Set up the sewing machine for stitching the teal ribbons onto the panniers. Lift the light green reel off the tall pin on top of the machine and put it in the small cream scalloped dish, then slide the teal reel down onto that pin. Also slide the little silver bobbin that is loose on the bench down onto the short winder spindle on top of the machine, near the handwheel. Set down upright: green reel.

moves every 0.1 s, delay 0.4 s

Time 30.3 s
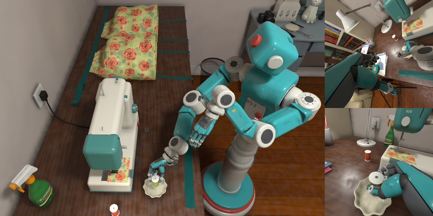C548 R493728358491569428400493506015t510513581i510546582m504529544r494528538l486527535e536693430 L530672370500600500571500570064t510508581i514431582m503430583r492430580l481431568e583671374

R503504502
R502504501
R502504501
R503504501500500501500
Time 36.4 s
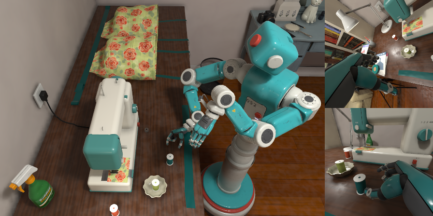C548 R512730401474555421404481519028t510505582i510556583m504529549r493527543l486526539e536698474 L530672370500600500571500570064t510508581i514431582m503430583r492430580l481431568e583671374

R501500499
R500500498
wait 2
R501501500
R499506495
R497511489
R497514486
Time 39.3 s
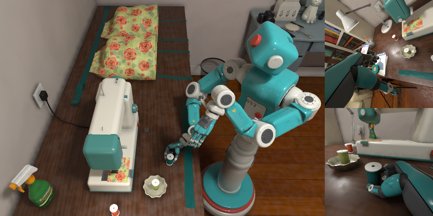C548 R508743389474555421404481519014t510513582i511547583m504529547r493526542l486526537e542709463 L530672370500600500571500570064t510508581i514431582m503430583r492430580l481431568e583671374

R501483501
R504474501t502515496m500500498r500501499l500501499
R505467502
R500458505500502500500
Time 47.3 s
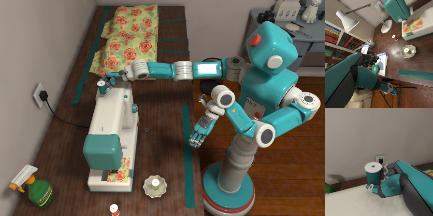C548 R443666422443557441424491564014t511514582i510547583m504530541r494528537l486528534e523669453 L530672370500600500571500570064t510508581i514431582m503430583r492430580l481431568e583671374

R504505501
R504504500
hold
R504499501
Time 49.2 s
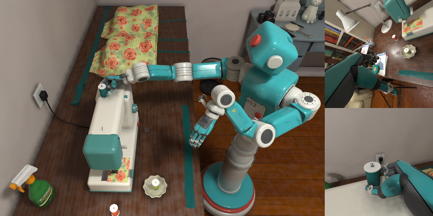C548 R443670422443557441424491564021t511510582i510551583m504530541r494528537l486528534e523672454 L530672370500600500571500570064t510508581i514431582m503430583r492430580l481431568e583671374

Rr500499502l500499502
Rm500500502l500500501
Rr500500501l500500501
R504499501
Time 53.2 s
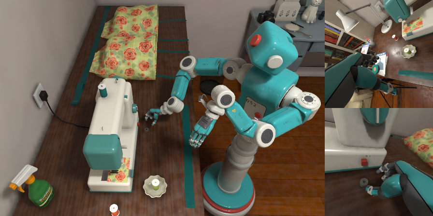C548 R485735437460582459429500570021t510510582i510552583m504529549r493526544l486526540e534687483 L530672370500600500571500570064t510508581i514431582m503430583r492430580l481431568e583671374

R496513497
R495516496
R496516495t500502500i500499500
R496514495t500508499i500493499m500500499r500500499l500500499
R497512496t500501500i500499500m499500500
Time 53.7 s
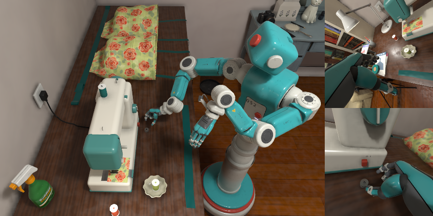C548 R484736437460582459429500570021t510510582i510552583m504529549r493526544l486526540e534688482 L530672370500600500571500570064t510508581i514431582m503430583r492430580l481431568e583671374

R499506498m500500501
Rm500500501
Rr500500501
Rt500505500i500496500
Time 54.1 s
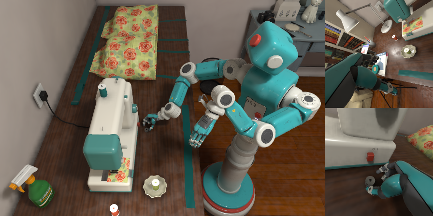C548 R481743435460582459429500570018t510512582i510550583m504529549r493526544l486526540e535694478 L530672370500600500571500570064t510508581i514431582m503430583r492430580l481431568e583671374

hold
Rt500505500i500495500
Rt500505500i500496500
Rt500505500i500496500
Ri500495500
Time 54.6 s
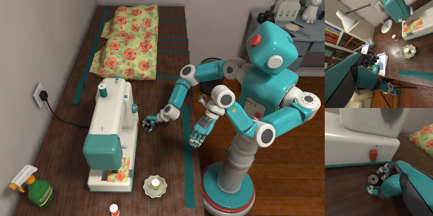C548 R481744434460582459429500570017t510512582i510550583m504529549r493526544l486526539e535695476 L530672370500600500571500570064t510508581i514431582m503430583r492430580l481431568e583671374

Rt500502499i500498499
Rt500507498i501493498m500500499r500500499
Rt501513496i502488496m500500498r500500498l501500498
Rt501514495i502486496
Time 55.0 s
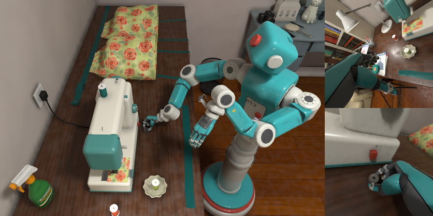C548 R481744434460582459429500570009t510518582i510545583m504529549r493526544l486526539e535695476 L530672370500600500571500570064t510508581i514431582m503430583r492430580l481431568e583671374

Rt501514495m500500498r500500498
Rm500500498r500500498l500500498
Ri501486495m500500498
Rm500500498r500500498
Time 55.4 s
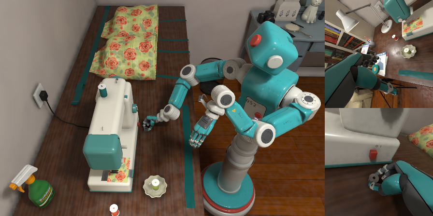C548 R481744434460582459429500570007t510519582i511544583m504529549r493526543l486526538e535695476 L530672370500600500571500570064t510508581i514431582m503430583r492430580l481431568e583671374

hold
R502498500
R502492500m500500498r500500498l500501499
R502483500
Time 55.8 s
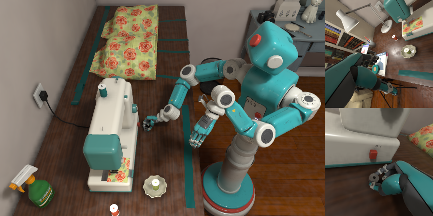C548 R481744434460582459429500570006t510520582i511544583m504529546r494526541l486526536e535695476 L530672370500600500571500570064t510508581i514431582m503430583r492430580l481431568e583671374

R505473501
R508465502m500500498r500501499l500501499
R510456503
R511449503
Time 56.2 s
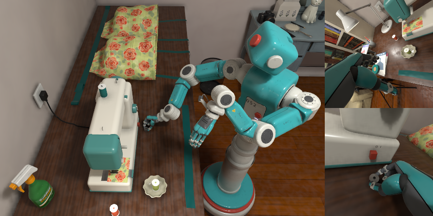C548 R481743434460582459429500570007t510520582i510544583m504529544r494526539l486526535e535695477 L530672370500600500571500570064t510508581i514431582m503430583r492430580l481431568e583671374

R511446505
R511446506
R510446507500499500500
R510445507
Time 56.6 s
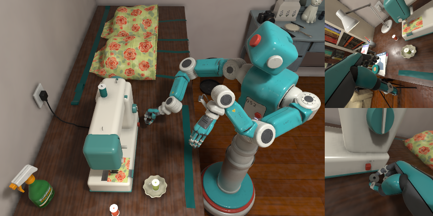C548 R483729435460582459429500570007t510520582i510544583m504529542r494527538l486527534e534687482 L530672370500600500571500570064t510508581i514431582m503430583r492430580l481431568e583671374

R509445507
R507445507
R499446507500499500500
R490448508
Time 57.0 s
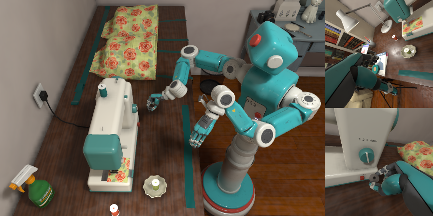C548 R487707437460582459428500570007t510520582i510544583m504529542r494527537l486528534e534674488 L530672370500600500571500570064t510508581i514431582m503430583r492430580l481431568e583671374

R478454508e484516478
R467462508e481513470
R458473506501499501500
R454482505501499501500
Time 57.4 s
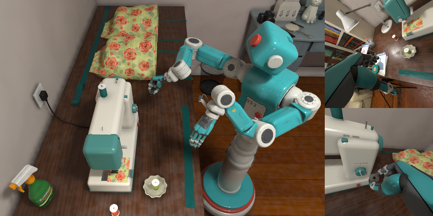C548 R489684440461582459428500569007t510520582i510544583m504529542r494527537l486528534e535667490 L530672370500600500571500570064t510508581i514431582m503430583r492430580l481431568e583671374

R456489504
R463493503
R474495503501500501500
R485497502
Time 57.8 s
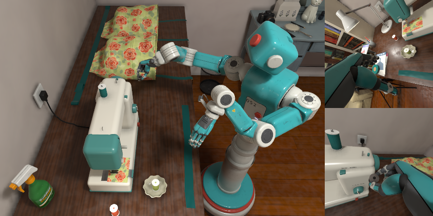C548 R475668443461582458427501568007t510520582i510544583m504529542r494527537l486528534e528671479 L530672370500600500571500570064t510508581i514431582m503430583r492430580l481431568e583671374

R494499501
hold
hold
hold
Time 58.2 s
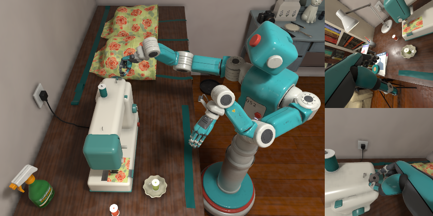C548 R459664444462582458426500568007t510520582i510544583m504529542r494527537l486528534e524668467 L530672370500600500571500570064t510508581i514431582m503430583r492430580l481431568e583671374

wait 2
R504500501
hold
R503499500
hold
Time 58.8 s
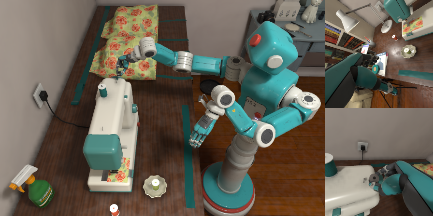C548 R457664444461582458426500568007t510520582i510544583m504529542r494527537l486528534e524667465 L530672370500600500571500570064t510508581i514431582m503430583r492430580l481431568e583671374

hold
hold
hold
hold
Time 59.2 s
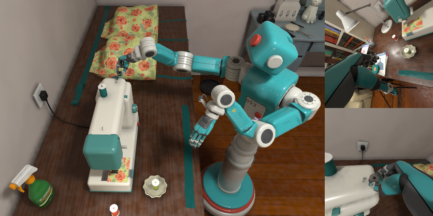C548 R457664444461582458427500568007t510520582i510544583m504529542r494527537l486528534e524667466 L530672370500600500571500570064t510508581i514431582m503430583r492430580l481431568e583671374

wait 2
R499501495500500501500
R495503491500500502500
R494505490
R496505493500500501500
R499502496
R502500499
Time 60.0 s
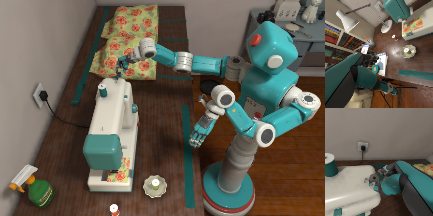C548 R456665443461582458426499568007t510520582i510544583m504529542r494527537l486528534e524667465 L530672370500600500571500570064t510508581i514431582m503430583r492430580l481431568e583671374

hold
hold
hold
R502500500
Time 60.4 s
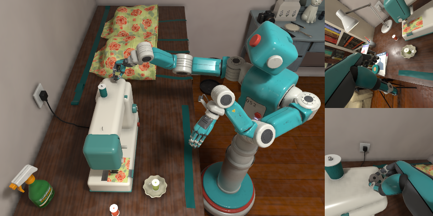C548 R453666440460581458426498568007t510520582i510544583m504529542r494527537l486528534e523667462 L530672370500600500571500570064t510508581i514431582m503430583r492430580l481431568e583671374

R502501500
R502501501
R503502501
R503502501
R503502500
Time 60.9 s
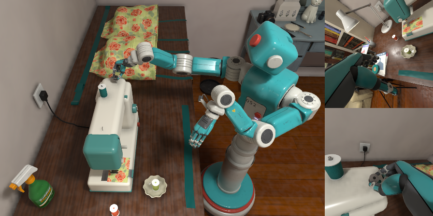C548 R453667440460581458426498568007t510520582i510544583m504529542r494527537l486528534e523667462 L530672370500600500571500570064t510508581i514431582m503430583r492430580l481431568e583671374

R502503500
R502504500
R503504500
R503504500
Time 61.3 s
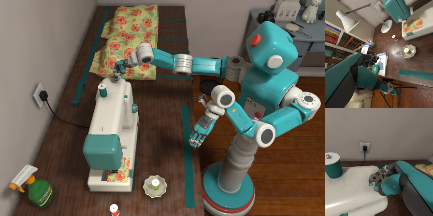C548 R453668441460581458427498568007t510520582i510544583m504529542r494527537l486528534e523668462 L530672370500600500571500570064t510508581i514431582m503430583r492430580l481431568e583671374

R503504500
R503505500
R503505500
R503504500
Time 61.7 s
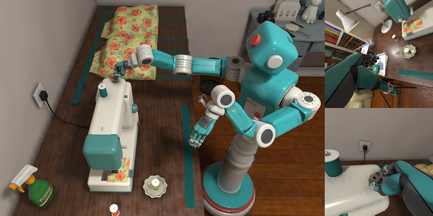C548 R453669440460581458427498568007t510520582i510544583m504529542r494527537l486528534e523669463 L530672370500600500571500570064t510508581i514431582m503430583r492430580l481431568e583671374

hold
hold
hold
Rt500506498i501492498
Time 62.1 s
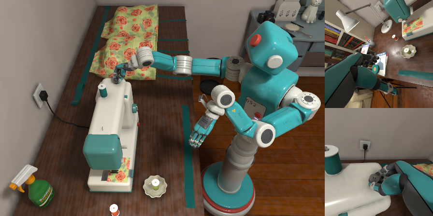C548 R453672440460581458426498568007t510520582i510544583m504529542r494527537l486528534e523670464 L530672370500600500571500570064t510508581i514431582m503430583r492430580l481431568e583671374

Rt500501500i500500501
Rt500498500i500502500
Rt500496500i500504500
Rt500491500i500508499m500500502r500500501l500500501
Rm500500504r500498502l500499502
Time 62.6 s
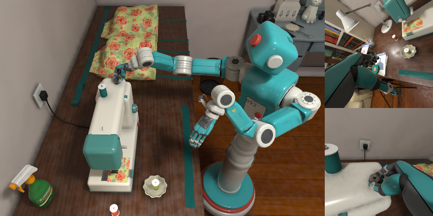C548 R453672440460581458426498568007t510519582i510544583m504529542r494527537l486528534e523671464 L530672370500600500571500570064t510508581i514431582m503430583r492430580l481431568e583671374

Ri500504500m500500505r500499504
Rm500500504l500499503
R505495502m500500503r500500503l500500503
R509487503m500500502r500501503l501500503
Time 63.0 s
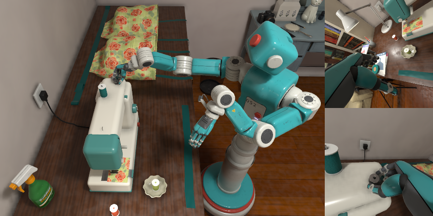C548 R453672440460581458426498568017t510513582i510550583m504529543r494527538l486527534e523671464 L530672370500600500571500570064t510508581i514431582m503430583r492430580l481431568e583671374

R515477505m500500502l501499502
R519469507
R521465508
R522464508
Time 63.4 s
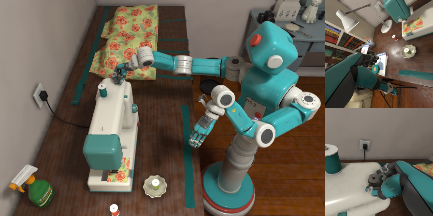C548 R454671441460582458427498568021t510509582i510553583m504529548r494526542l486526538e524670464 L530672370500600500571500570064t510508581i514431582m503430583r492430580l481431568e583671374

R520467508
R517473506
R512482504
hold
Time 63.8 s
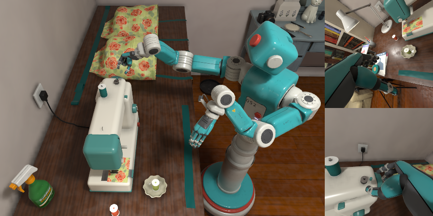C548 R461658444460581458427498568021t510509582i510552583m504529549r494527544l486525539e524667466 L530672370500600500571500570064t510508581i514431582m503430583r492430580l481431568e583671374

hold
hold
hold
hold
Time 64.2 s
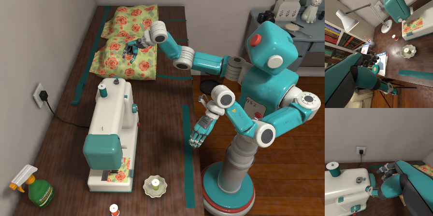C548 R466648446460581458426498568021t510509582i510552583m504529549r494527544l486525539e524661465 L530672370500600500571500570064t510508581i514431582m503430583r492430580l481431568e583671374

hold
hold
hold
hold
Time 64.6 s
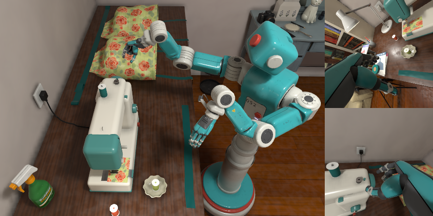C548 R466648446460581458426498568021t510509582i510552583m504529549r494527544l486525539e524661465 L530672370500600500571500570064t510508581i514431582m503430583r492430580l481431568e583671374

hold
hold
hold
hold
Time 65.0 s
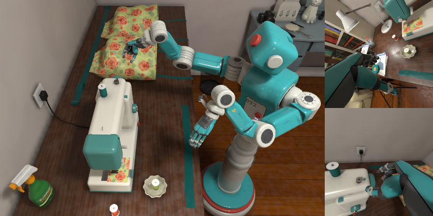C548 R466648446460581458426498568021t510509582i510552583m504529549r494527544l486525539e524661465 L530672370500600500571500570064t510508581i514431582m503430583r492430580l481431568e583671374

done
